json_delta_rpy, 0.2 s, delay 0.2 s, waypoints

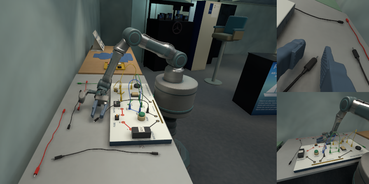R 460 557 39, -13 92 -37, 98 19 12, 34. Base. Camera 56 1347 629, 17 -88 -44, -97 -22 7

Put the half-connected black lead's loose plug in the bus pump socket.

{"arm": {"position": {"x": -1.2, "y": -1.7, "z": -8.4}, "rotation": {"roll": 0.0, "pitch": 0.1, "yaw": 0.0}, "grip": 0.31}, "base": {"forward": 0.6, "left": -1.0, "turn_left": 0.0}}
